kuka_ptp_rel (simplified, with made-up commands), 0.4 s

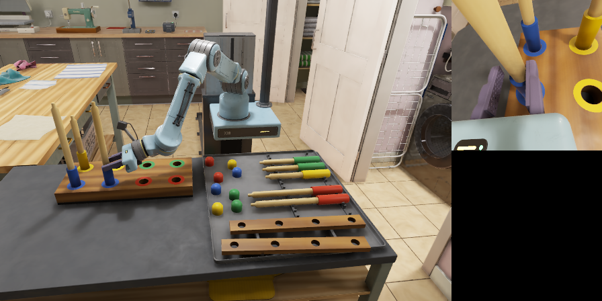R joints 26 57 -6 81 -123 58 -54, 618 -480 980, 16 -95 -26, -99 -16 0, 31. Torso joints 547. Base. Camera 1456 -221 1478, -86 11 -49, 12 99 1

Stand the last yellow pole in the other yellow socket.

PTP_REL {A1 -3.63, A2 -4.57, A3 0.61, A4 8.23, A5 1.45, A6 2.00, A7 1.80}
